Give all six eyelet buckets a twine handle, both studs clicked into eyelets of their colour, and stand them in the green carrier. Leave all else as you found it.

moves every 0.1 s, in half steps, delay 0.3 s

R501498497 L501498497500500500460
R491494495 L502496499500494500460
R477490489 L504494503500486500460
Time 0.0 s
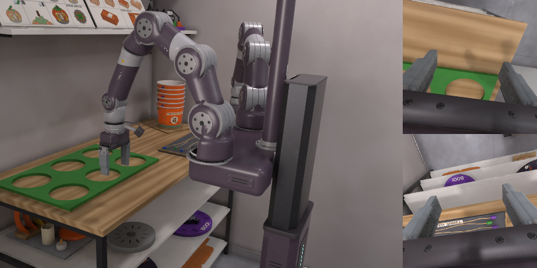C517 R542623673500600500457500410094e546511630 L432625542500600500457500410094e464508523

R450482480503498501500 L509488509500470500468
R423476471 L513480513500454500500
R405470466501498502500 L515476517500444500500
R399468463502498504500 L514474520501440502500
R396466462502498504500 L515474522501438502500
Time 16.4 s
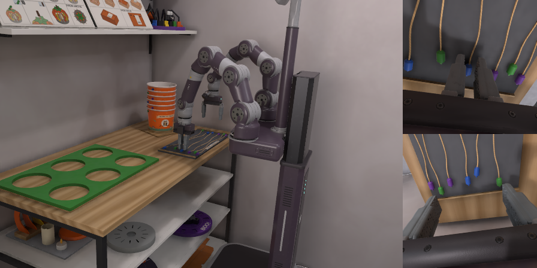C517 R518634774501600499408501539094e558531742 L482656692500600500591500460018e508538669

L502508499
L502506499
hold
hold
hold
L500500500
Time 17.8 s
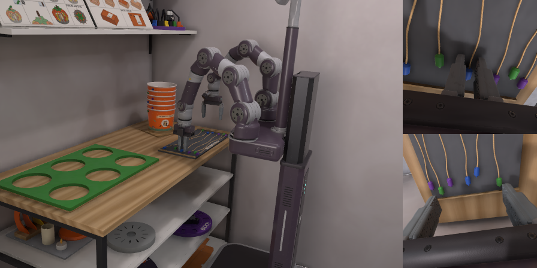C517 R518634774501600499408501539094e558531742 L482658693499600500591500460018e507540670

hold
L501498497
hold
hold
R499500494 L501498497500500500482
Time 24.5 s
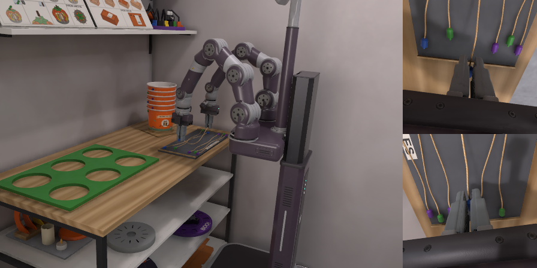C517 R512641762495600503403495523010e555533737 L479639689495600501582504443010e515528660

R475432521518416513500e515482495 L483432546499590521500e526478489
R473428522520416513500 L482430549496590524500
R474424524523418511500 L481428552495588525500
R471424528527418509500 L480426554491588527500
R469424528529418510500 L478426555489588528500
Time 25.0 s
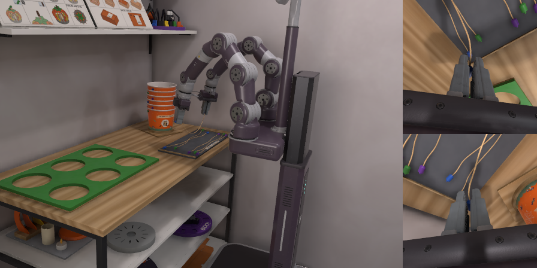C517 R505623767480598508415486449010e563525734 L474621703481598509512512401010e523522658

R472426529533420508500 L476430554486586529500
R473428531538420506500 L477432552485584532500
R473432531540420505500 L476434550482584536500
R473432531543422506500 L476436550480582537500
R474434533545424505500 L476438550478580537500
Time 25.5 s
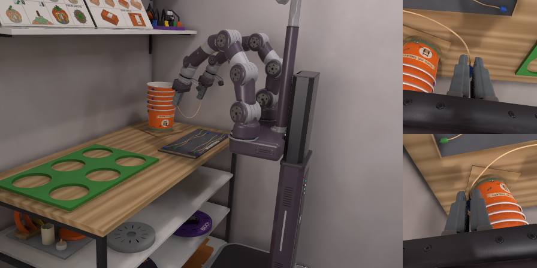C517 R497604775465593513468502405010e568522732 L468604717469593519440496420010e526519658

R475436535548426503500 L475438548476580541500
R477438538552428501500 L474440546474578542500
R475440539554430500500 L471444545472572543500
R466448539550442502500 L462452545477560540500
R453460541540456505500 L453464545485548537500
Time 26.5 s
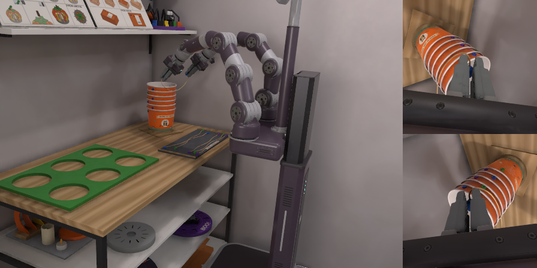C517 R477577796438574526561566457010e566523736 L448578744446574539432434531010e522523666

R456526515507502514500 L460526527510498515500
R472522507506502513500 L475524517508498512500
R485518501504502509500 L488518508506498508500
R494508496
hold
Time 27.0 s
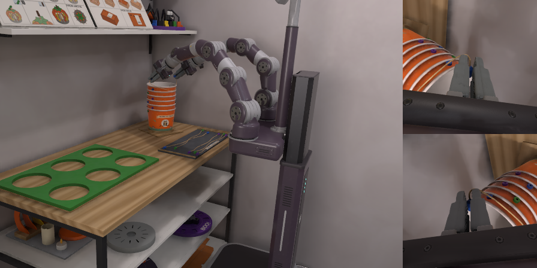C517 R460583804429563532551577462010e554531744 L431584755436563544442423525010e512534676

hold
L501500497
hold
hold
hold
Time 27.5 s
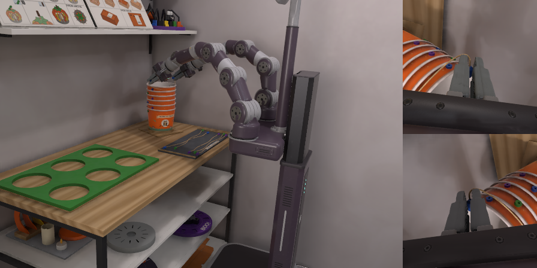C517 R459584804428561533549579463010e554532744 L431585755434561544443422524010e512535677

R502498495
hold
hold
hold
hold
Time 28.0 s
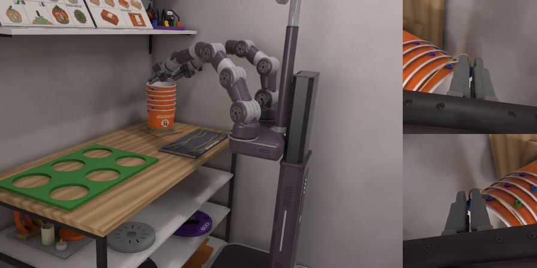C517 R459584804428561533549579462010e554532744 L431585755434561544443422524010e512535677

R499524498503502501500
R496550497
R495550498
R496534496
R495518494
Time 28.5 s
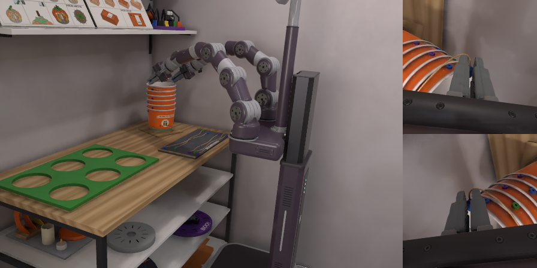C517 R458588804428561534549579463010e553533744 L431585755434561544443422524010e512535677

R493506495
R490504494
R490506494
hold
hold
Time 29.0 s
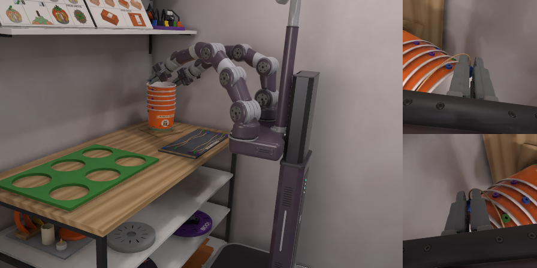C517 R456595804428560534549579463010e550538745 L431585755434561544443422524010e512535677

hold
R501498497
hold
hold
L497528504503502501500
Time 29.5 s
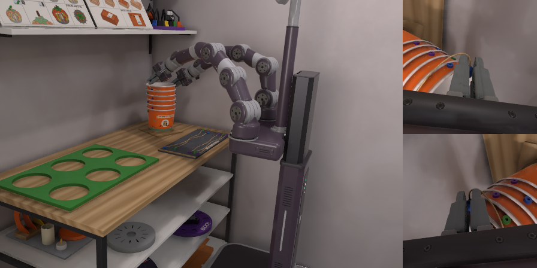C517 R455596803428560534549579463010e550538745 L431585755434561544443422524010e512535677

L495556507504502500500
L496554506
L501534506
L501518506
L501510506
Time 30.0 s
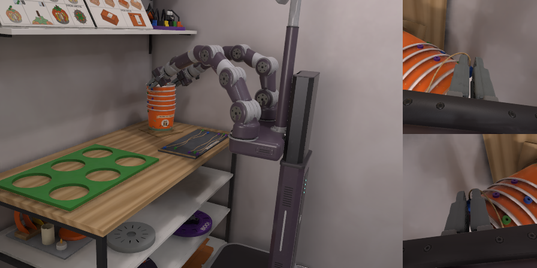C517 R455596803428560534549579463010e550538745 L430594757435561546443421523010e510539679

L499506507
R500498496 L498504510
R498496492 L503500510
R496496487500500500500 L510498511
R496496482 L515496513502502499500
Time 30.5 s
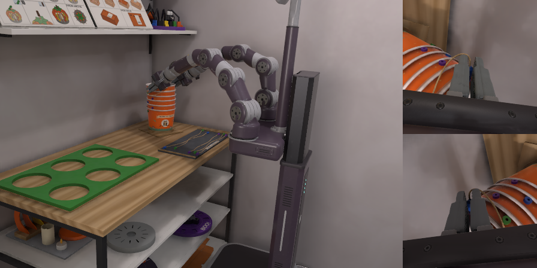C517 R455596804428560535548579463010e550538745 L429598759435561546443421523010e509541681

R496496482 L516494514
R495496485
hold
hold
R497498490 L508496503
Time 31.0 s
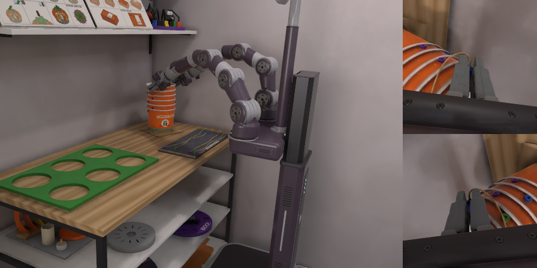C517 R455595803429560536548579463010e550536745 L430597761434561544442421522010e509542682

R501500497 L504498496
R502498499 L502498495
hold
hold
hold
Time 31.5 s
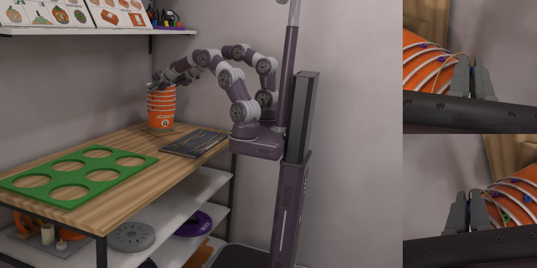C517 R455596803428560535549579463010e550537745 L430597761435560546443421523010e509542681

hold
hold
hold
R502498499500500500512
hold
R503498496
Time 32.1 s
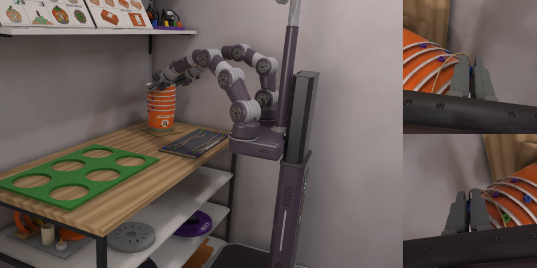C517 R455596803428560534549579463010e550537745 L430597761435561546443421523010e509542681

hold
hold
hold
R505494497
R512490496
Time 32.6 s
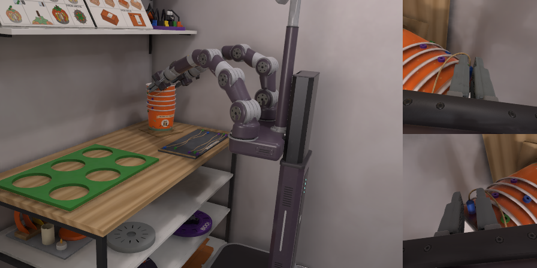C517 R455596803428561534549579463022e550537745 L430597760435561546443421523010e509542681

R526480494 L503494496
R549466491 L503482496
R562458490 L503464496
R554462491 L504442496
R538476495 L503424496
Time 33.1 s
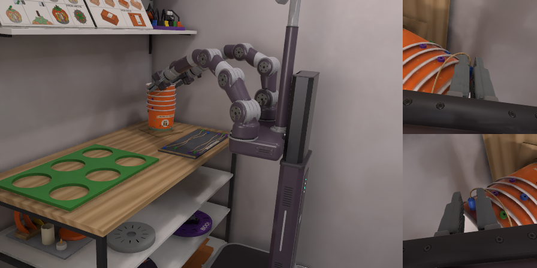C517 R461592802428560534549579463022e555535743 L430596761435561546442421523010e509541681

R517490498 L501412497
R504496498 L499410498
L501422497
L503440496
L503468496
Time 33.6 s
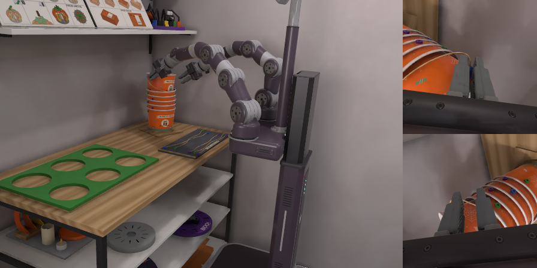C517 R469586802428560534549579463022e562531739 L430576760435561546443421523010e511536679

hold
hold
hold
hold
hold
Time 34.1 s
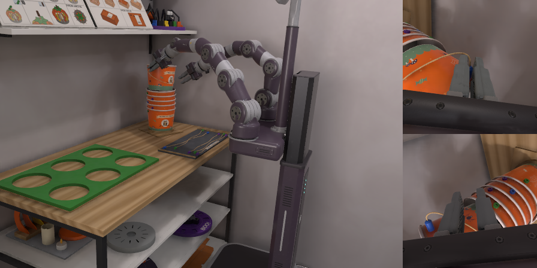C517 R469586802428561534549579463022e562531739 L430569760435560546443421523010e511536679

R508504494489510501500 L500484496
R515514490474522502500 L499470489500498500500
R522526487457538503500 L491466464500492500500
R529538481442552504500 L482468433502484499500
R531540478436562502500 L473480400500474500500
R532540480436568502500 L466492376500468500500
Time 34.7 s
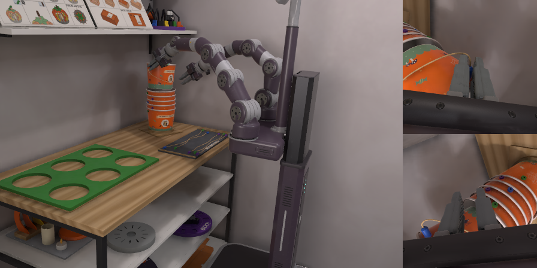C517 R471589801432565534543573447022e561528740 L430565759435561545442421522010e511535678

R533540481438570502500 L463500367499468498500
R533540481442572500500 L465502366499466498500
R534542479445574498500 L466502367499466498500
R534542479449578496500 L464502368497466499500
R534542479453580494500 L466502367498466501500
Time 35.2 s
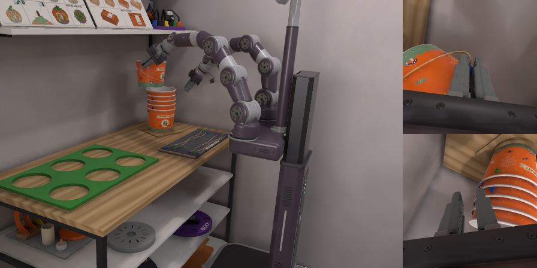C517 R479599797447580528500533406022e559525741 L422562733426561530439421509010e514526666

R536544478456582493500 L465502366500464500500
R538544477461584493500 L467502365500464500500
R537542480464584491500 L467502367497466499500
R539544479467586487500 L467502367497466499500
R539546476471588486500 L467500365500464500500
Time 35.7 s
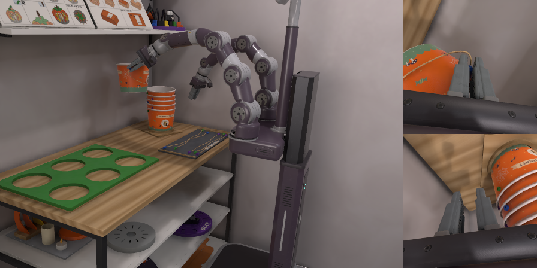C517 R489613791471594517427490432022e554526744 L411563694421561503439422487010e515521653

R543550474476586483500 L467502367500466500500
R545552473480582483500 L469504370498466501500
R538544477487564487500 L474512384498470501500
R528532484491542491500 L478526406500476500500
R518516491495520494500 L487552442500484500500
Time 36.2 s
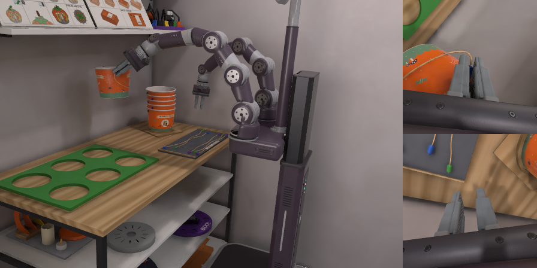C517 R500626785493600505401493509022e549531748 L402564658424562479445422470010e510522646

R507504496499506498500 L496574478
L500586496498498501500
L501590502
L501592502
L501590502
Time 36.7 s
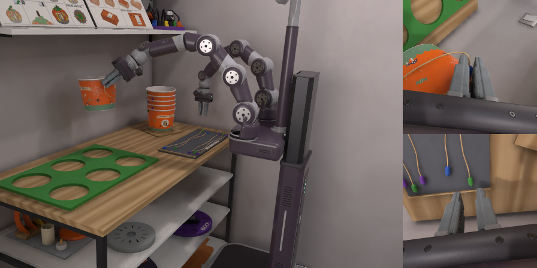C517 R504633782500600500407500536022e548532749 L397577641429562467450422462010e504526644

L502590499
L502588499
L503588501501502502500
L501582502
L503564501
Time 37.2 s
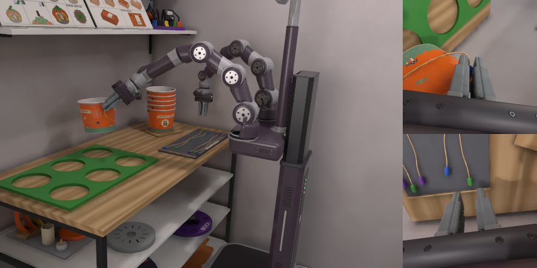C517 R504632782500600500407500536022e548532749 L397603641429562467450422462010e497535646

L502542499
L502520499
hold
hold
hold
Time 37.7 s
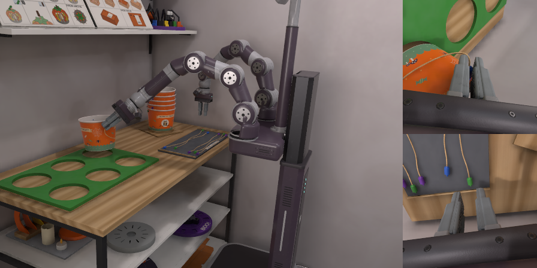C517 R504632782500600500407500536022e548532749 L397621642428562467450422462010e493544647

R502498499
L503498501
R503498501
hold
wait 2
L495506507497500504500
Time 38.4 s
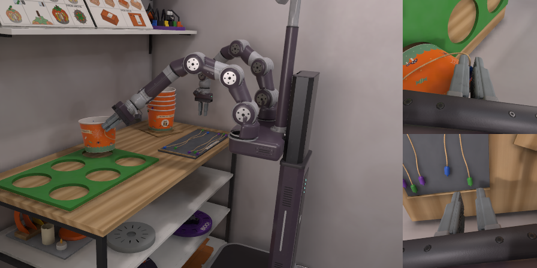C517 R504632782500600500407500536022e548532749 L397621642428562467450422462010e493544647

L488514512496500506500
L490520512496500506500
L496520506
R502498499 L501518502
L502516499501502502500
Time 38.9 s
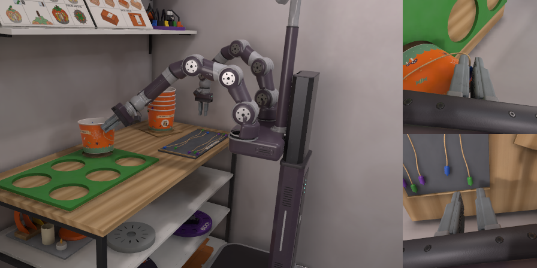C517 R504632782500600500407500536022e548532749 L395624644427559466452420464010e491548649

L506514495
L506512490
L508510489
L506508490
L504504494
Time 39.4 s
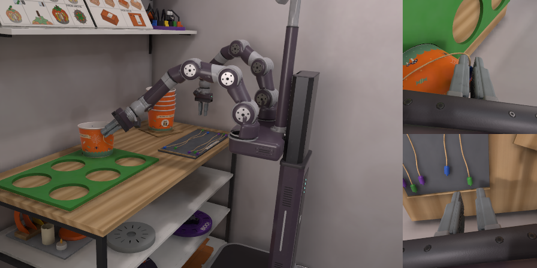C517 R504632782500600500407500536022e548532749 L396629643426558466453419464010e490551649

Re498504501 Le492496502
hold
hold
hold
L504498498500500500512
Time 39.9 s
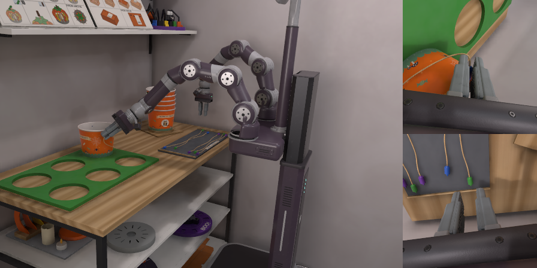C517 R504632782500600500407500536022e548533749 L396630642426558466453419464010e490551648

hold
hold
hold
L503498501
L508494503
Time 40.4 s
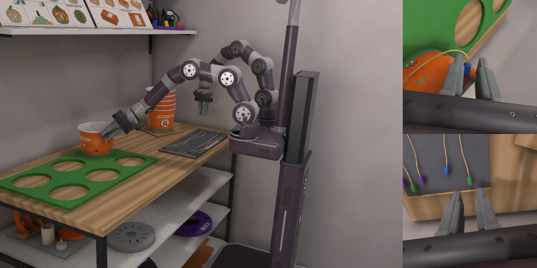C517 R504632782500600500407500536022e548533749 L396630642426558466453419464022e490550648

L517488503
L537476502
L554468505502498499500
L566466512512494501500
L572472520524486499500
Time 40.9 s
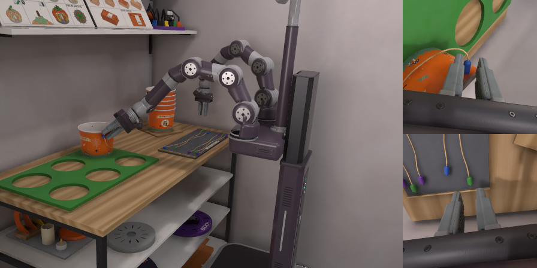C517 R504632782500600500407500536022e548533749 L400628643426558466453419464022e493547648

L571490534546472498500
L566506548564460498500
L564514553571450494500
L563516556572444491500
L565514559568440489500
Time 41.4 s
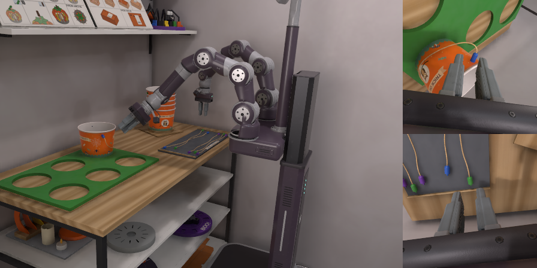C517 R505632782500600500407500536022e548533749 L416623649431566471461432439022e504538648

L568514560566436485500
L571514563563434482500
L574516564556432479500
L578516567550428475500
L579514570544424472500
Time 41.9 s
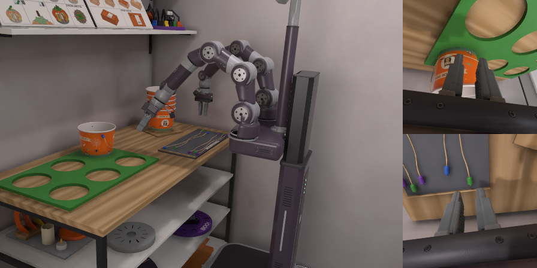C517 R505632782500600500407500536022e548533749 L434626665450585485506486401022e510532650

L586514574536422469500
L590514578531422467500
L594514581522428467500
L594514581514438469500
L574510564506458477500
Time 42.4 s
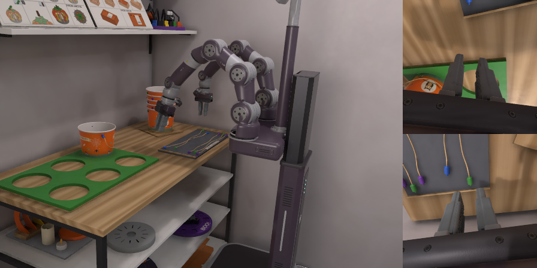C517 R504632782500600500407500536022e548533749 L455630683478598496570513430022e512530655

L550506542504476485500
L525502519
L509500505
hold
hold
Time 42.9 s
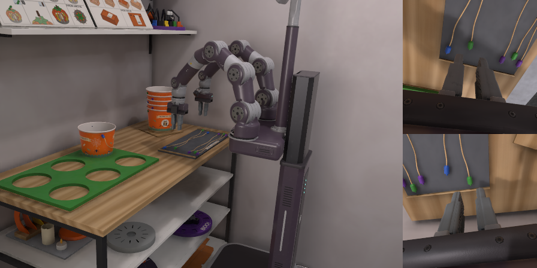C517 R505633783500600500407500536022e548533749 L474633700500600499594500465022e514532664

hold
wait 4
R501522497500500500496 L499524498500500500496
R503550496 L500552500
R501572497 L500574500
R500580496 L500582500
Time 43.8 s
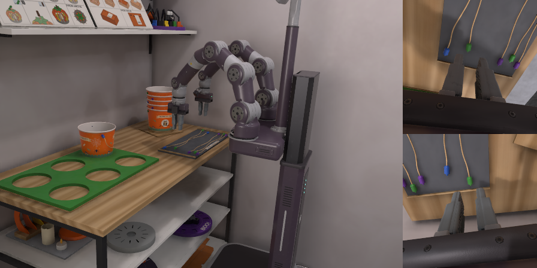C517 R505632782500600500407500536022e548533749 L474633700500600500594500465022e514532664

R502574495500502500500 L502574499
R503558496 L502558499
R504538498 L504540498
R504522498 L501522497
L501508497
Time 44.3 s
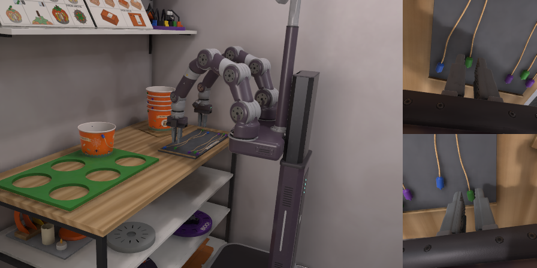C517 R504651782500600500407501537018e541542754 L474652700501600499594499465018e507542670

R499500498
hold
hold
R502498499500500500482 L502500499502500499482
hold
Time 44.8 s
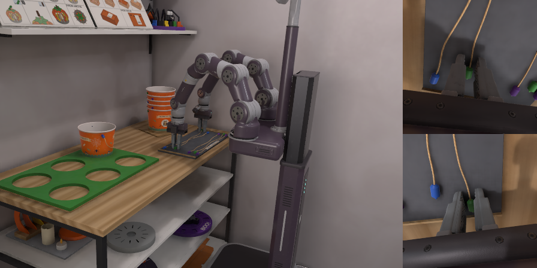C517 R505657782500600500407500537018e539546755 L474658700500600499594500465018e505546671

L501498497
hold
hold
hold
hold
hold
